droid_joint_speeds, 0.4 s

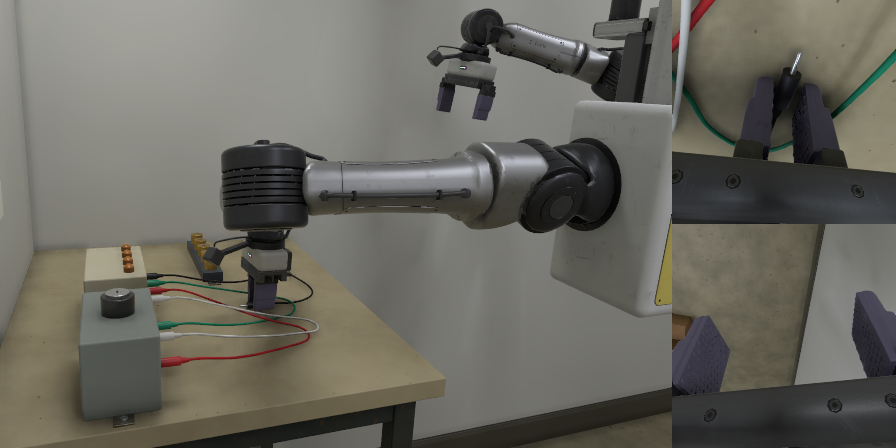R joints 115 8 -84 78 -69 96 -32, 504 59 358, 7 12 -99, 96 27 10, 94. L joints 20 91 -36 111 -98 76 -62, 370 532 13, -1 5 -100, 99 11 0, 18. Torso joints 221. Base. Camera -586 781 405, 90 -36 -24, -36 -93 5

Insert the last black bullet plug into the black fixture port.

[0.00, 0.00, 0.00, 0.00, 0.00, 0.00, 0.00, 0.00, 0.01, -0.01, 0.01, 0.00, 0.00, 0.02, 0.00, 1.00, 0.000, 0.000, 0.000, 0.000]
